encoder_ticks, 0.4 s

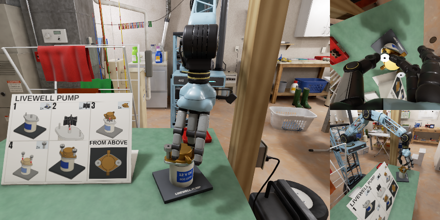R joints -11 51 -12 66 11 63 9, 903 68 1035, 0 0 -100, 98 -19 0, 21, tips 0 -24 176, 30 95 176, 0 20 177, -30 96 176. Torso joints 565. Base. Camera 1400 73 1316, -92 -18 -36, -19 98 -1
1922,2634,1908,2804,2172,2763,2156,21,0,-24,176,30,95,176,0,20,177,-30,96,176,565,0,0,2048

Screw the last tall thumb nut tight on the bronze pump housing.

1914,2635,1893,2804,2187,2764,2226,24,0,-25,176,30,94,176,0,22,177,-30,98,175,565,0,0,2048
